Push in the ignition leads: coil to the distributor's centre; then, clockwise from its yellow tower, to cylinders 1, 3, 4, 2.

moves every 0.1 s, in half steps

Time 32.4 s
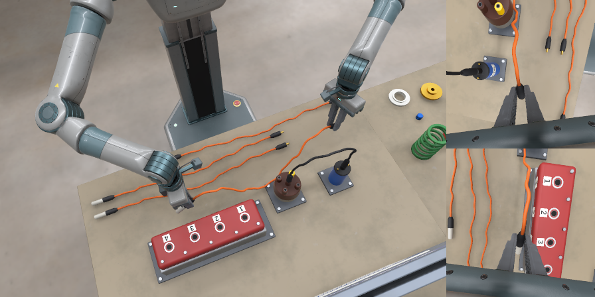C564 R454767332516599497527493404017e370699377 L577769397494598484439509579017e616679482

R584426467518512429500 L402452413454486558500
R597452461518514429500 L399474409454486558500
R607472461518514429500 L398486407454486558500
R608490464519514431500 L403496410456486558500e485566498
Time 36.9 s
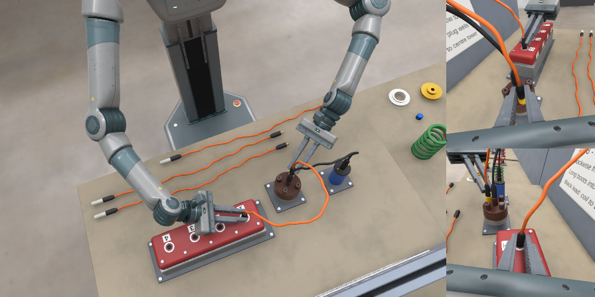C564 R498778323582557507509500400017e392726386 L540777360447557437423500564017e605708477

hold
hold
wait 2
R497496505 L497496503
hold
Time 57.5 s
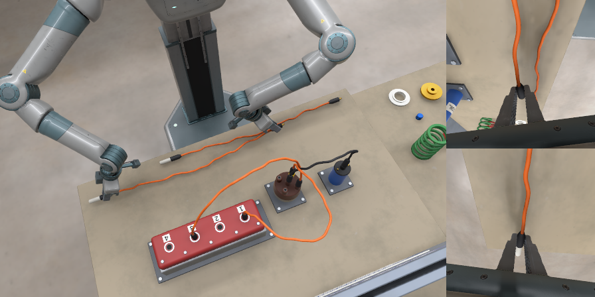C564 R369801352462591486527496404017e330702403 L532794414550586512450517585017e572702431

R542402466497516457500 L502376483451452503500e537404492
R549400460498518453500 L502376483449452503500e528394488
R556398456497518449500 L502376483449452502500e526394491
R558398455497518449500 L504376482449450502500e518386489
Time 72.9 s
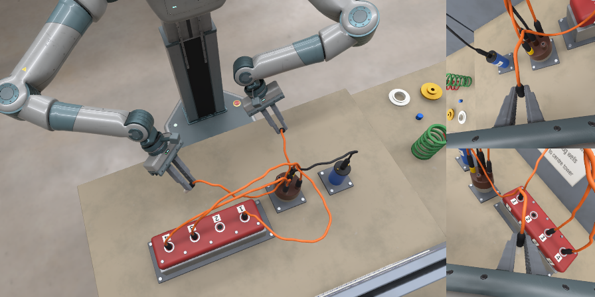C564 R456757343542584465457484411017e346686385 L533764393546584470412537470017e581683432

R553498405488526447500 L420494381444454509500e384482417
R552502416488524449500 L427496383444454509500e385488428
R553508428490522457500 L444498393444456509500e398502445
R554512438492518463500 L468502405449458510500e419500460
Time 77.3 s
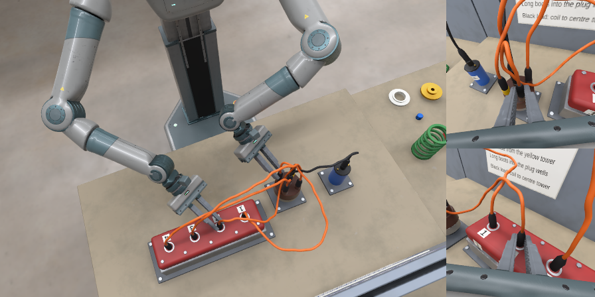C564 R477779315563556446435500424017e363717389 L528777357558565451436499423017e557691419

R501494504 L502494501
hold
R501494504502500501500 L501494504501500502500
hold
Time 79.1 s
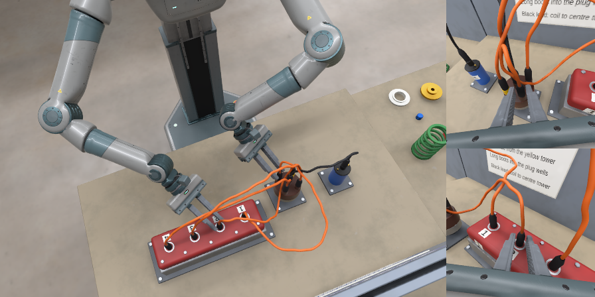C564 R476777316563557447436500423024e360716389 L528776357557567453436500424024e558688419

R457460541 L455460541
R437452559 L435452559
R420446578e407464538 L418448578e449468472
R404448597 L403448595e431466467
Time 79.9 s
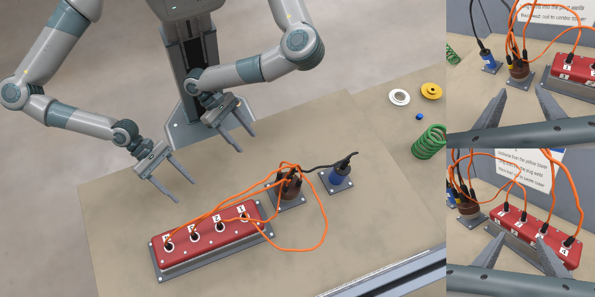C564 R448763342562558447435500424070e329707407 L500762383557567452435500424068e538680411

R415474598e416474593 L415476598e393480479
R439482573e439482573 L439482573e418484487
R461488548e462488550 L461488548e447492494
R482494526 L483494528
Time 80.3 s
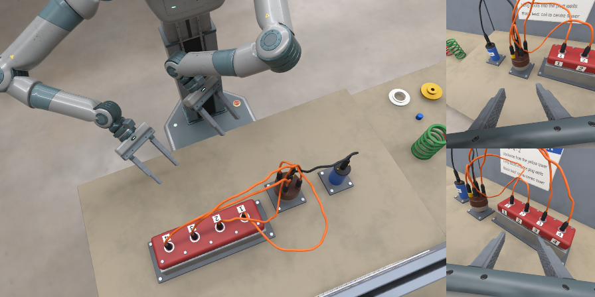C564 R436760356563557448436500423070e317703420 L488758397557567452436500424070e524678408

hold
L500500506
hold
hold
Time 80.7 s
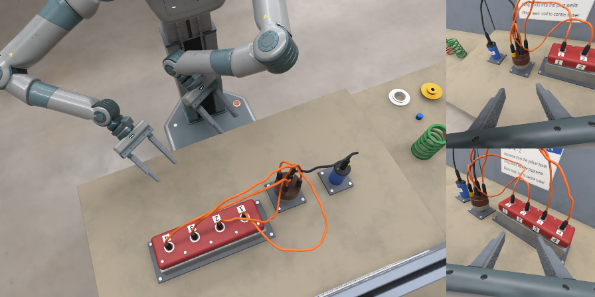C564 R436760356563557448436500423070e316703422 L487758398557567452436500423070e522678408

hold
hold
R501498504 L503498503
R499498502 L505498505
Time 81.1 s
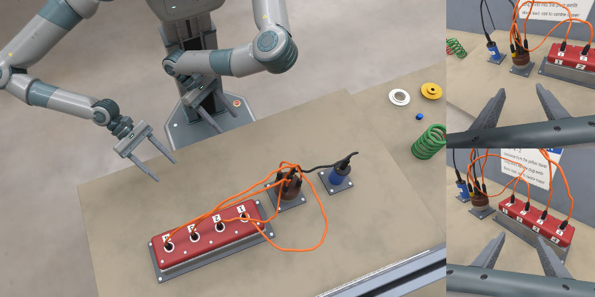C564 R435760357563557448436500423070e316703422 L487758398557567452436500423070e522678408

hold
hold
hold
hold
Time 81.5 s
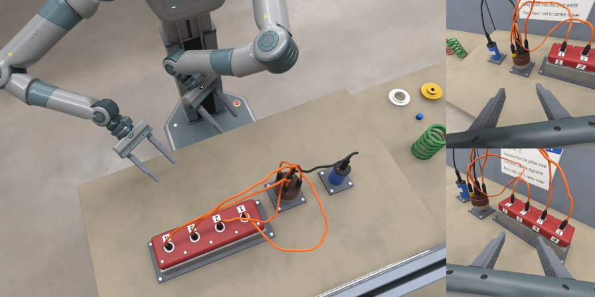C564 R435760357563557448436500423070e316703422 L487758398557567452436500423070e523678408

hold
hold
hold
hold
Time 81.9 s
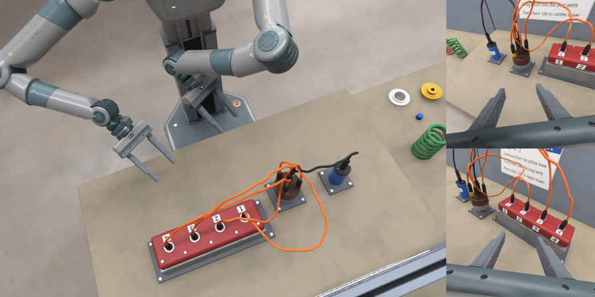C564 R435760356563557448436500423070e316703422 L487758398557567452436500423070e523678408

done
